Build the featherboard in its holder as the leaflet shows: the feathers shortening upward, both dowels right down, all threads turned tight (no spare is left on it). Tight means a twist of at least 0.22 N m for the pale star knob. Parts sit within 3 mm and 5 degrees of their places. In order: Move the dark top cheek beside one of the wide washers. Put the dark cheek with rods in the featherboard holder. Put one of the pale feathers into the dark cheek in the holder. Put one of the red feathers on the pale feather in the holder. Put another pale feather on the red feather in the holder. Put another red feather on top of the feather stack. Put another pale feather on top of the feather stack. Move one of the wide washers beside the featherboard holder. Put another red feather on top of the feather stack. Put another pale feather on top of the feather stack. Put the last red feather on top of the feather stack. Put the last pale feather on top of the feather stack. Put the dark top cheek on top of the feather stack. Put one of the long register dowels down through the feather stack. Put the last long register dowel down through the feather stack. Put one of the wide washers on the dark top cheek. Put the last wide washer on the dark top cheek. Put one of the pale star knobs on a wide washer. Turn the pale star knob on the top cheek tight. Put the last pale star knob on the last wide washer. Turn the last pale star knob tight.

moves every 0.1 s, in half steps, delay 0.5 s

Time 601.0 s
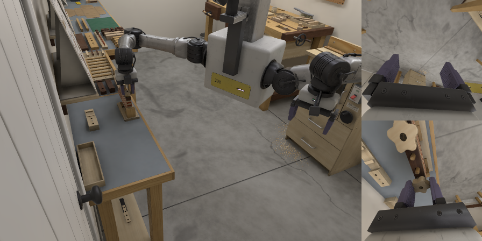C536 R441665529500600500598500522035e440627610 L598623411500600500425500566094e675587436

R498502499500624500500e500494500 Le499500502
R498502499500624500500
R498502499500624500500
R500502500500622500500
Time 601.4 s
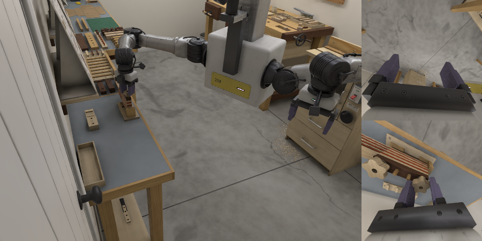C536 R440665529500600500580500440035e439627610 L598623411500600500425500566094e675587436

R499502502500622500500
R499502502500622500500
R499502502500616500500
R500500500500576500500
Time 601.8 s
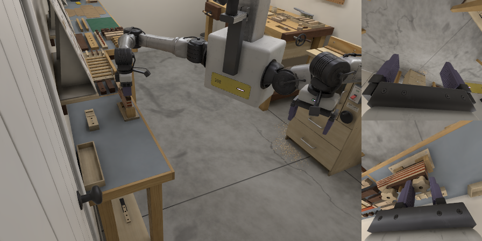C536 R440665528500600501505501400035e439626610 L598623411500600500425500566094e675587436

R500500500
R500500500500506500500
hold
hold
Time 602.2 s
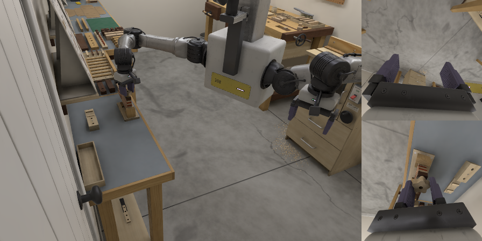C536 R440665529500600500427501431035e439627610 L598623411500600500425500566094e675587436

R500500500500498500511
hold
hold
hold
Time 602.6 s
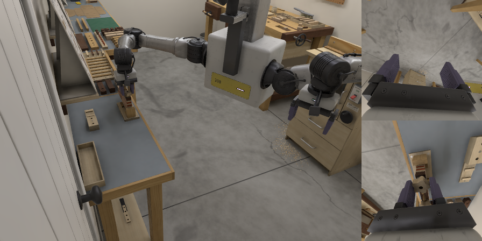C536 R440665529500600500409500459035e439627610 L598623411500600500425500566094e675587436

R500500500500492500500
R502500501500452500500e502494501
R504500501500406500500
R502500501500382500500
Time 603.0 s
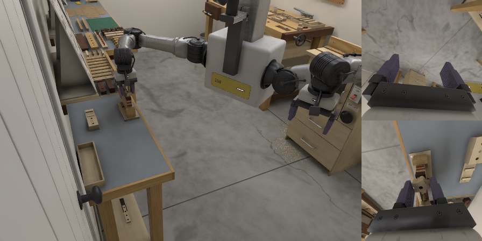C536 R440665529500600500409501459039e440627610 L598623411500600500425500566094e675587436

R500500500500376500500
R500500500500376500500
R500500500500376500500
R500500500500376500500e501494503 Le499500502
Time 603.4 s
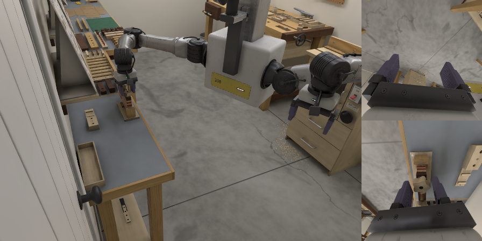C536 R440665529500600500420501440046e440627610 L598623411500600500425500566094e675586436

R500500500500376500500
R500498500500376500500
R500500500500376500500
R500500500500374500500
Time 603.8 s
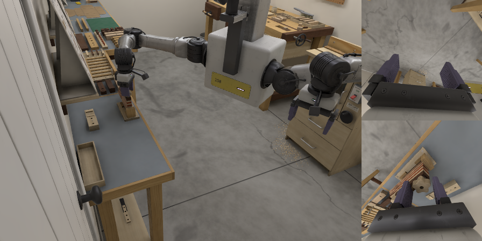C536 R440665529500600501494501400046e440627610 L598623411500600500425500566094e675586436

R500500500500376500500
R500500500500376500500
R500500500500376500500e501496503 Le500502500
R500500500500374500500
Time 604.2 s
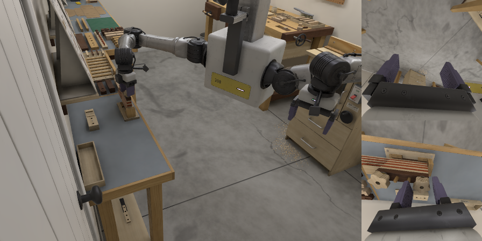C536 R440665529500600500573501432046e440626610 L598623411500600500425500566094e675586436

R500500500500376500500
R500502500501376498500
R500500500500376500500
R501500498500376500500
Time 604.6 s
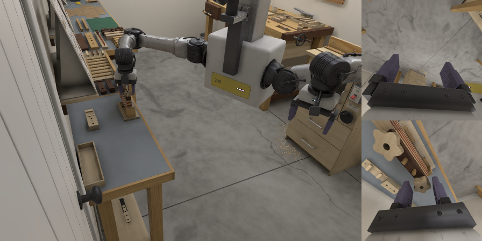C536 R440665529499600500599501513046e440627610 L598623411500600500425500566094e675586436

R501500498500384500500e501496498
R499500497500424500500
hold
hold
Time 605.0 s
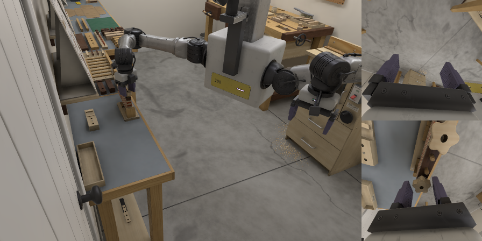C536 R440666529500600500562500578046e440627610 L598623411500600500425500566094e675587436

R500500500500500500500
hold
hold
R500500500500500500460
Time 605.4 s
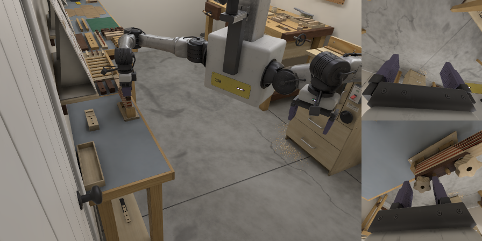C536 R440665528500600499492501600046e440627610 L598623411500600500425500566094e675586436

R500500500500500500460
R500500500500500500460
hold
hold
R500500500500500500462
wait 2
R500500500500508500500
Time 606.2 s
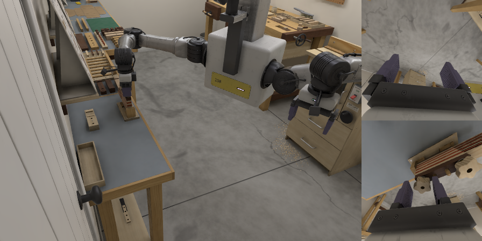C536 R440665528500600499489501599042e440627610 L598623411500600500425500566094e675586436

R500500500500550500500
R500500500500594500500
R500500500500618500500
R500500500500624500500
R499500502500624500500e500494500 Le499500502
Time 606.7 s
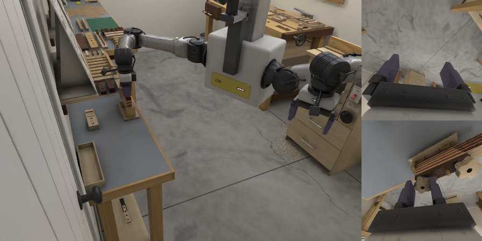C536 R440665528500600499489501599035e440627610 L598623411500600500425500566094e675586436

R499500502500624500500
R499500502500624500500
R499500502500624500500
R499500502500626500500
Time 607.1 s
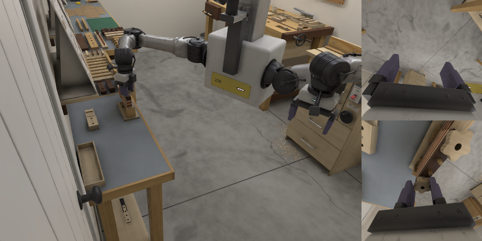C536 R440666528500600500552501586035e440627610 L598623411500600500425500566094e675586436

R499500502500626500500
R501500503500626500500
R502500501500624500500e504496501
R502500501500624500500
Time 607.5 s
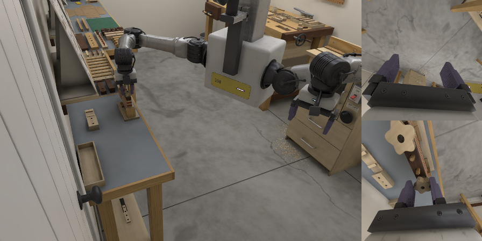C536 R440666529499600500599501515035e440627610 L598623411500600500425500566094e675586437

R502500501500624500500
R502500501500626500500
R500500500500628500500
R500500500500628500500e500494500 Le499500502
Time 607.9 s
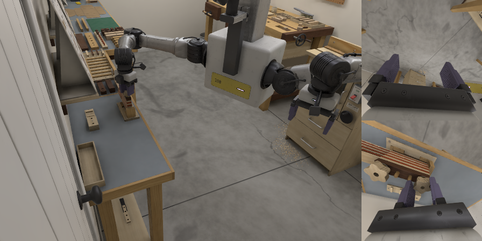C536 R440666529500600500574501433035e440627610 L598623411500600500425500566094e675586437

R500500500500490500500
hold
hold
hold
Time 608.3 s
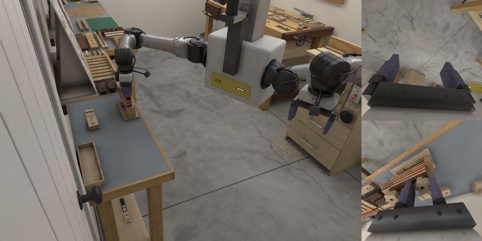C536 R440666529500600500497500400035e440627610 L598623411500600500425500566094e675586437

hold
R500500500500528500500
R500500500499552502500
R497500501499546502500
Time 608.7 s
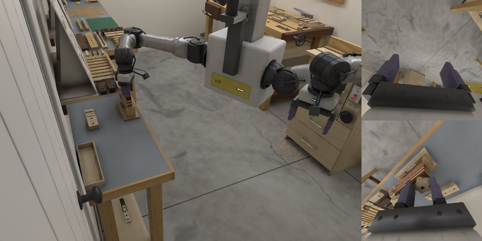C536 R440666529500600500487500401036e440627610 L598623411500600500425500566094e675586437

hold
hold
R499500502
R499500502502506501500
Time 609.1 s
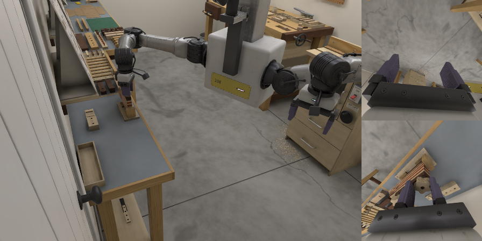C536 R441666529500600500480500402036e440627610 L598623411500600500425500566094e675586437

R499500502502520501500
R501500503501534498500
R501500503501528498500
hold
hold
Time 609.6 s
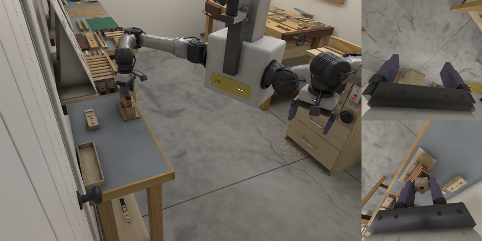C536 R440666529500600500467500406036e440627611 L598623411500600500425500566094e675586437

R500500500500520500500
R500500500500534500500
R500500500500528500500
hold
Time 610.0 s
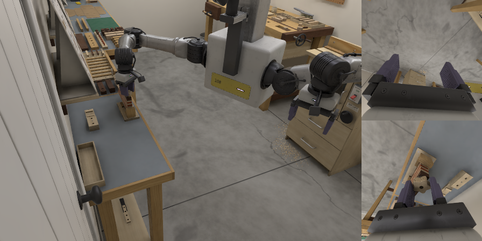C536 R440666529500600500452500412037e440627611 L598623411500600500425500566094e675586437

hold
hold
R501500503502500501510
hold
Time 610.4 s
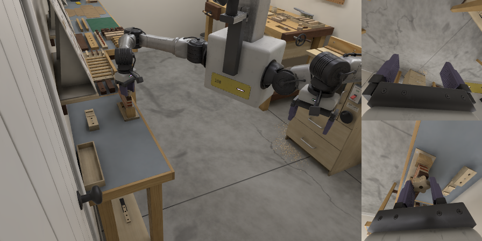C536 R440666529500600500445500417037e440627611 L598623411500600500425500566094e675586437

hold
hold
hold
hold
R499500497500478500500
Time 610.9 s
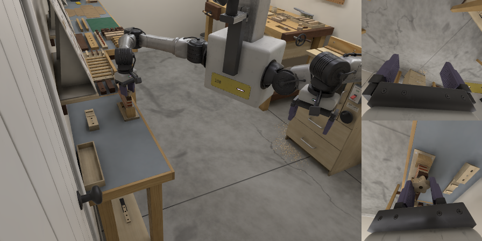C536 R440666529500600500438500421036e440627610 L598623411500600500425500566094e675586437

R499500497500438500500
R499500497500406500500
R498500499500394500500
R498500499500394500500
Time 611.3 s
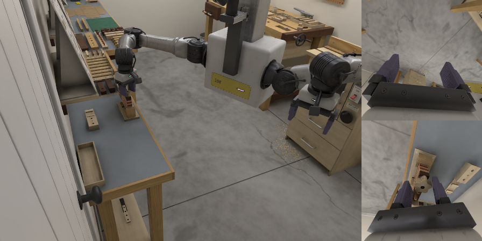C536 R440666529500600500438500422046e440627610 L598623411500600500425500566094e675586437

R500500500500394500500
R500498500500394500500
R500500500500394500500
R500500500500394500500e500498500
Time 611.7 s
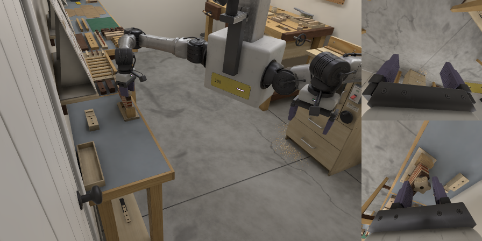C536 R440666529500600500462500408046e440627610 L598623411500600500425500566094e675586437

R503500499500394500500
R503500499500416500500
R503500499500456500500
R500500500500486500500
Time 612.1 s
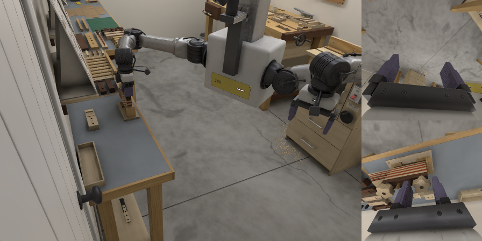C536 R440666529499600500535500406046e440628610 L598623411500600500425500566094e675586437

R500500500
hold
R500500500500502500460
R500500500500502500460
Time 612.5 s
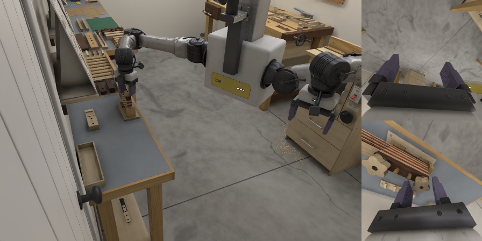C536 R440666529500600500592500460046e440628610 L598623411500600500425500566094e675586437

R500500500500500500460
hold
R500500500500500500460
R500500500500500500490
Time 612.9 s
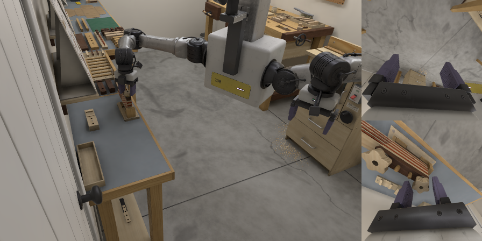C536 R441666529500600500594500466046e440628610 L598623411500600500425500566094e675586437

R500500500500500500490
R500500500500500500490
R501500498500524500500
R501500498500566500500
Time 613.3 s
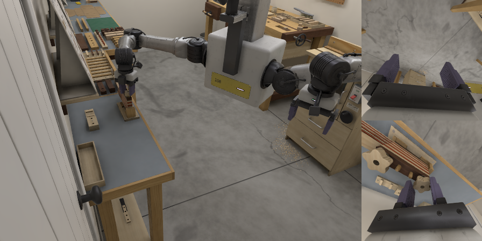C536 R440666529500600500594500465036e440628610 L598623411500600500425500566094e675586437

R500502500500598500500e498496499
R500502500500612500500
R500500500500462500500
hold
hold
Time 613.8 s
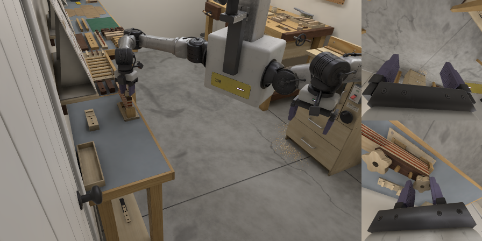C536 R440665529500600500592500460036e440628610 L598623411500600500425500566094e675586437

hold
hold
R501500498502528501500
R499500497502552501500
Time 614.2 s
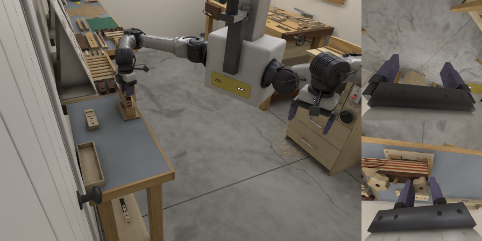C536 R440666529500600500563500423036e440628610 L598623411500600500425500566094e675586436

R499500497500544500500
hold
hold
hold
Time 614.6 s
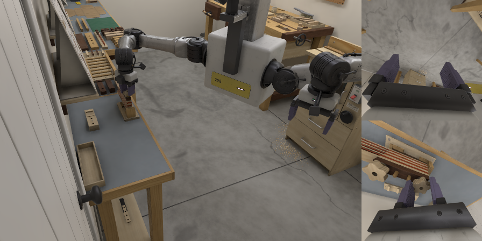C536 R441666529500600500584500445036e440628610 L598623411500600500425500566094e675586436

R498500499500520500500
R498500499500534500500
R500500500499530502500
R500500500
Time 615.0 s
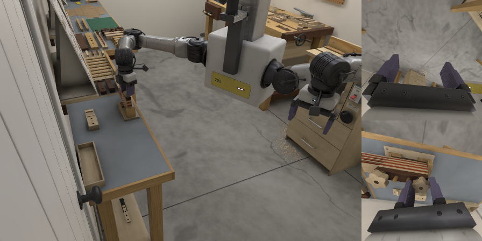C536 R441666528500600501569501428035e439628609 L598623411500600500425500566094e675586436

hold
hold
R498500499500502500511
hold
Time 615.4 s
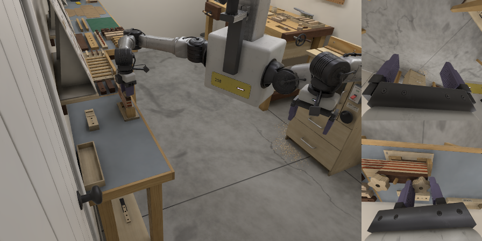C536 R440666528500600501559501419035e439628609 L598623411500600500425500566094e675586436

hold
R500500500500502500500
hold
hold
R500488500
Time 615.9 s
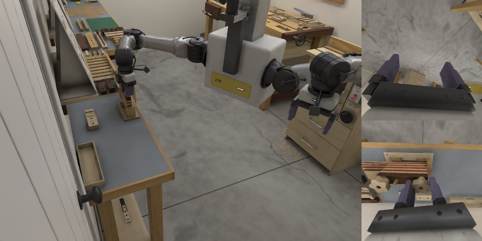C536 R440666528500600501557501418035e439628609 L598623411500600500425500566094e675586436

R502466501
R511444504
R524430511
R537428516
R544434519
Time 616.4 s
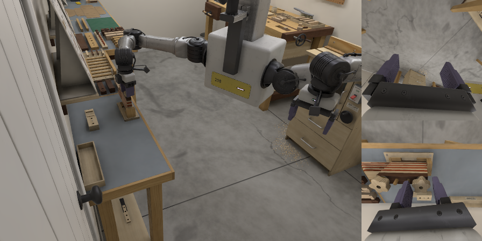C536 R440666528500600501556501417046e439628609 L598623411500600500425500566094e675586436

R542446518
R533462515
R521478508
R509490504
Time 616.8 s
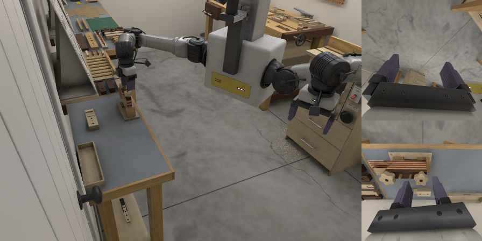C536 R443656529500600500556501417046e439626609 L598623411500600500425500566094e675586436

hold
R500500500
hold
hold
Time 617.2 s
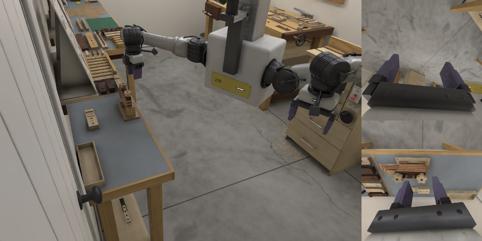C536 R450645533499600500556501417046e440623610 L598623411500600500425500566094e675586436

hold
hold
hold
hold
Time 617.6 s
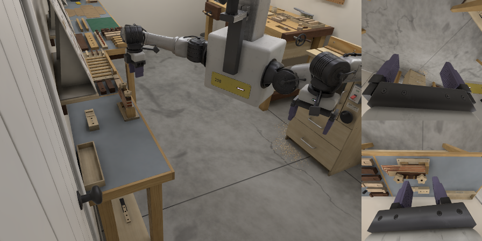C536 R452643533500600501556501417046e440623610 L598623411500600500425500566094e675586436

hold
hold
hold
hold
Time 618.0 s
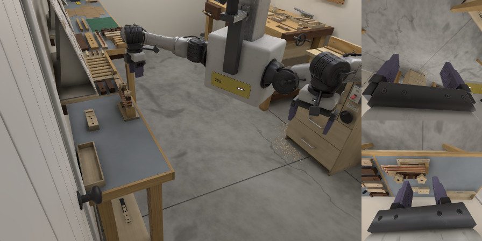C536 R452643533500600501556501417046e439623610 L598623411500600500425500566094e675586436

hold
hold
hold
hold
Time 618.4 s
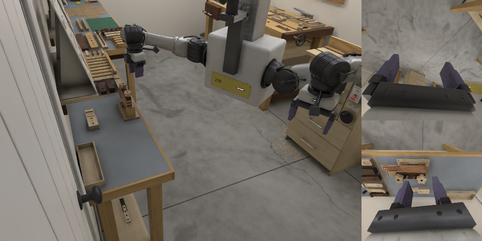C536 R452643533500600501556501417046e439623610 L598623411500600500425500566094e675586436

done
